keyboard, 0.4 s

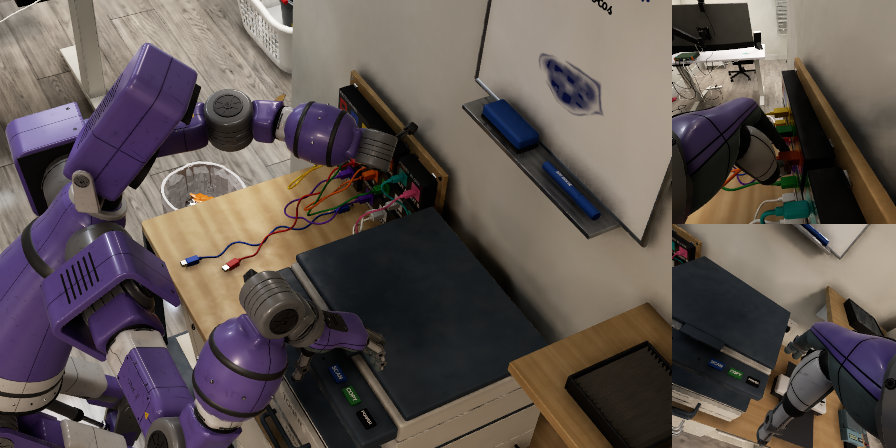R 52 1216 917, 0 100 0, 92 0 38, 96, tips 15 -12 123, 21 106 124, 4 106 125, -13 107 122. L 158 1426 1612, 41 86 31, 61 0 -79, 1, tips 10 -37 123, 15 -60 126, 7 -45 63, -10 -43 55. Base. Camera 1675, 3 71 70, 100 -4 0

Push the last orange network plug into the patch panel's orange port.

L> a8 e8 x1 thumb -4 14 9 index -4 -18 12
